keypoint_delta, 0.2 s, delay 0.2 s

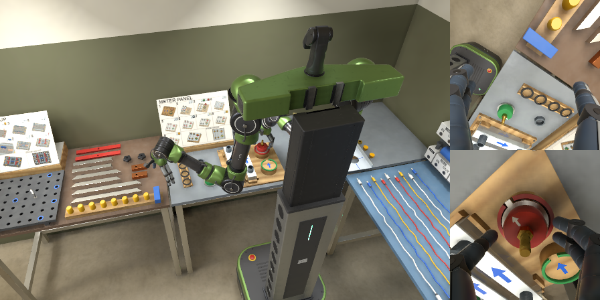R 196 1333 1484, -1 100 0, 95 1 -32, 73, tips 0 -46 146, 12 44 146, -12 45 147. L -329 1222 1150, 0 100 0, -67 0 74, 126, tips 0 75 145, 12 -74 147, -12 -74 147. Base. Camera 1423, -1 68 73, 100 2 0

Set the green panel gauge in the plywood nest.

R448450463495501496508500506t500500500i500501500m500500500 L500500500 B500500500
